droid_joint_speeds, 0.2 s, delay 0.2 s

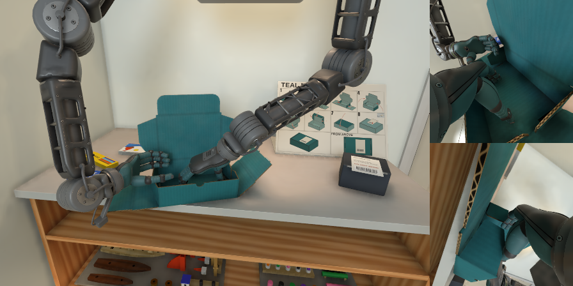R joints 39 27 -120 45 -32 97 -64, 158 -197 66, -43 90 -10, -90 -43 8, 63, tips 7 8 124, 17 85 125, 4 88 126, -12 88 122. L joints -15 10 -51 88 32 -45 -42, 130 -98 19, -22 -7 -97, -20 98 -2, 92, tips 15 7 124, 21 -101 126, 4 -100 125, -12 -102 122. Torso joints 591. Base. Camera 738 14 387, -92 -12 -36, -14 99 2

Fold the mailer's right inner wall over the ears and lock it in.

[-0.03, -0.02, -0.01, -0.06, 0.00, 0.02, 0.04, 0.84, 0.001, 0.043, -0.010, 0.002, -0.047, -0.010, 0.000, -0.040, -0.004, 0.000, -0.014, 0.000, 0.00, -0.01, 0.00, -0.01, 0.00, 0.00, 0.00, 0.03, 0.000, 0.000, 0.000, 0.000, 0.000, 0.000, -0.004, -0.006, -0.004, 0.000, 0.000, 0.000, 0.000, 0.000, 0.000, 0.00]
